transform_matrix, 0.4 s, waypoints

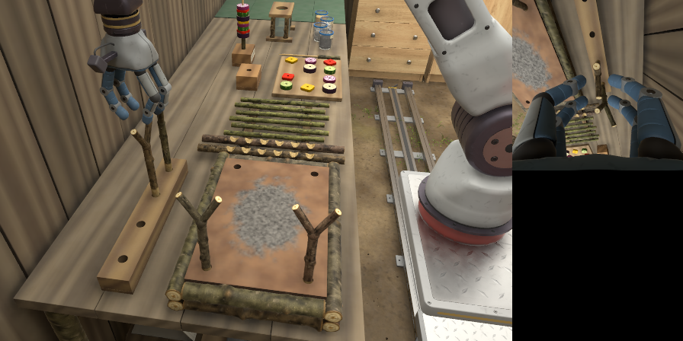R 910 -1 1050, -1 0 -100, 98 -18 -1, 31, tips 18 -24 147, 18 23 146, -18 24 146, -18 -24 146. Camera 590 629 1435, 12 -78 -62, -99 -16 0
matrix: 0.179 0.984 -0.010 0.910 0.984 -0.179 0.000 -0.001 -0.002 -0.010 -1.000 1.050; gripper: 0.031; thumb: 0.018 -0.024 0.147; index: 0.018 0.023 0.146; middle: -0.018 0.024 0.146; ring: -0.018 -0.024 0.146

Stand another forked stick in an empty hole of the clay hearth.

matrix: 0.134 0.991 -0.009 0.910 0.991 -0.134 -0.001 0.002 -0.002 -0.009 -1.000 1.031; gripper: 0.023; thumb: 0.018 -0.019 0.147; index: 0.018 0.019 0.146; middle: -0.018 0.020 0.146; ring: -0.018 -0.020 0.146
